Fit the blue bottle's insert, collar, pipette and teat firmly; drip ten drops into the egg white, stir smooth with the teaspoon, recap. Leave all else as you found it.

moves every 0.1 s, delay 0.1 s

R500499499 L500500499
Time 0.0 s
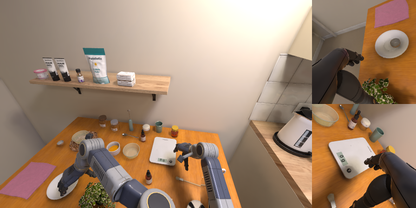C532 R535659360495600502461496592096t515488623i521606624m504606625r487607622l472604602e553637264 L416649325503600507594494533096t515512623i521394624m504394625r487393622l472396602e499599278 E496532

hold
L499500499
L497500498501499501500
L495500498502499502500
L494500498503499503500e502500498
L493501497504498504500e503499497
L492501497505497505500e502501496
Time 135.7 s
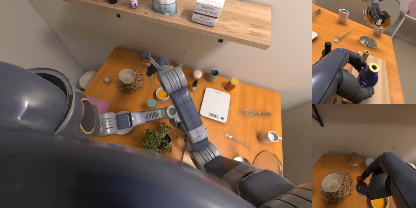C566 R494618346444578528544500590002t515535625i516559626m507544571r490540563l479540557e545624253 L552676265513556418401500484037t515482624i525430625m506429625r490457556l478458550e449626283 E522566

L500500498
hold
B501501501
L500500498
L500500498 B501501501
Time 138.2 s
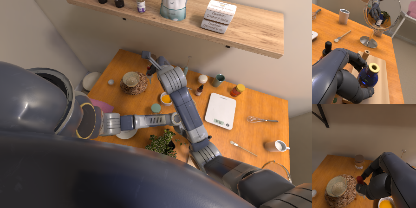C566 R494618346444578528544500590002t515535625i516559626m507544571r490540563l479540557e545624252 L557676256511556418401500487037t515481624i525430625m506429625r490457556l478458550e452627284 E522566

L502500494e502500502 B504504502
L502500494 B503504502
L502500494 B503503503
L502500494500501500500 B503503503
L503500494 B503504502
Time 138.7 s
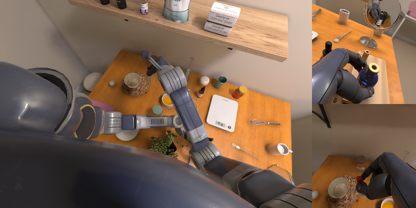C566 R494618346444578528544500590002t515535625i516559626m507544571r490540563l479540557e545624253 L558676253510556418401500487037t515481624i525430625m506429625r490457556l478458550e454626286 E522566

L502500495 B503504501
L501500495 B503503501
L502500495 B503503502
L502500495 B503503502
L501500496 B503503502
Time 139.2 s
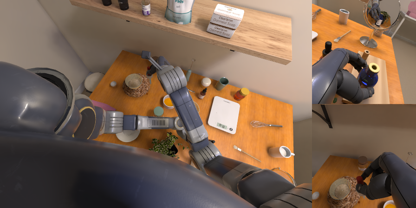C566 R494618346444578528544500590002t515535625i516559626m507544571r490540563l479540557e545624253 L560676250510556418401500488037t515482624i525430625m506429625r490457556l478458550e455626286 E522566

L501500496 B502502501
L502500497500501500500 B502502501
L502500496 B502502501
L501500497 B502502501
L500500497 B501502501
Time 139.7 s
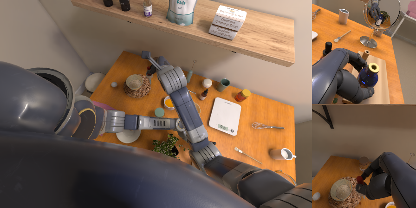C566 R494618346444578528544500590002t515535625i516559626m507544571r490540563l479540557e545624253 L560676248509556417401500489037t515482624i525430625m506429625r490457556l478458550e456626287 E522566

hold
L500500498 B501501501
L501500498
hold
hold
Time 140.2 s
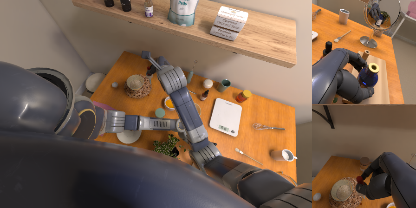C566 R494618346444578528544500590002t515535625i516559626m507544571r490540563l479540557e545624253 L561676247509556417401500489037t515482624i525430625m506429625r490457556l478458550e457626287 E522566

hold
R495500503500502500500
R489501508500504500500
R481501514500506500500
R475503519500508500500
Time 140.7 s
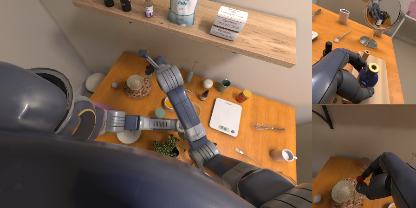C566 R492618349444578529546500589002t515535625i516559626m507544571r490540563l479540557e544623255 L561676248509556417401500489037t515482624i525430625m506429625r490457556l478458550e457626287 E522566

R471505523500510500500
R469509525501510500500
R470516524501509500500
R473524521500507501500 L500500499
R478531517
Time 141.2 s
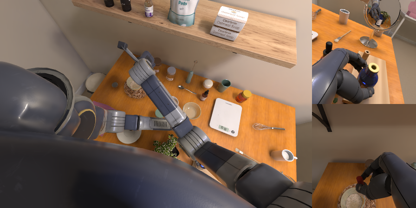C566 R477623362450578538561500580002t515535625i516559626m507544571r490540563l479540557e533614265 L561676247509556417401500489037t515482624i525430625m506429625r490457556l478458550e457626287 E522566

R483536514501502500500
R487535510
R490531507500500500500
R494524504
R498516501
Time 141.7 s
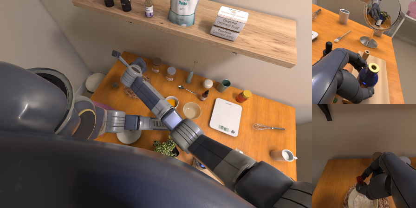C566 R467642370452578540564500577002t515535625i516559626m507544571r490540563l479540557e527609269 L561676247509556417401500489037t515482624i525430625m506429625r490457556l478458550e457626287 E522566

R501509499
hold
hold
hold
Rt500505498
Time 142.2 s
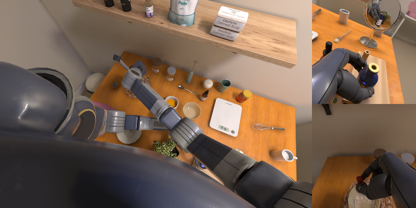C566 R466646370452578540564500577002t515535625i516559626m507544571r490540563l479540557e526608270 L561676247509556417401500489037t515482624i525430625m506429625r490457556l478458550e457626287 E522566

Rt500506498i501496499m500500499r500501499l500500499
hold
Rt500504499m500500498r500501498
Ri501495498l500500499
hold
